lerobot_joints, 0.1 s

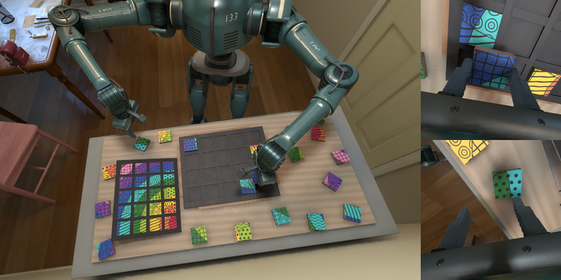R joints 112 53 -120 105 -81 75 -40, 450 -269 106, 0 -1 -100, 100 -4 0, 63. L joints 92 38 -101 76 -87 82 -33, 554 239 79, 1 2 -100, -95 -32 -1, 53. Torso joints 462. Base. Camera 766 125 820, -40 -11 -91, -18 98 -4
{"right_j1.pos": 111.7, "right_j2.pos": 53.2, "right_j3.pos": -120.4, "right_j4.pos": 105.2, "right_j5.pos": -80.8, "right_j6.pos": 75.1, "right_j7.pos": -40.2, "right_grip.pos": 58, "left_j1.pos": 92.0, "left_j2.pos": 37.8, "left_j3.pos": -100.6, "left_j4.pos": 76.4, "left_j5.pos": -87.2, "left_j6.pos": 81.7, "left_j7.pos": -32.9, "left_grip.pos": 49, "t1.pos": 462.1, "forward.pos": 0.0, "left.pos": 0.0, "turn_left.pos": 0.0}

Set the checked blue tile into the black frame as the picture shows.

{"right_j1.pos": 109.3, "right_j2.pos": 52.5, "right_j3.pos": -119.1, "right_j4.pos": 103.2, "right_j5.pos": -81.4, "right_j6.pos": 74.4, "right_j7.pos": -62.0, "right_grip.pos": 58, "left_j1.pos": 91.6, "left_j2.pos": 30.2, "left_j3.pos": -100.1, "left_j4.pos": 74.4, "left_j5.pos": -87.4, "left_j6.pos": 81.5, "left_j7.pos": -27.6, "left_grip.pos": 44, "t1.pos": 462.4, "forward.pos": 0.0, "left.pos": -0.2, "turn_left.pos": 0.0}
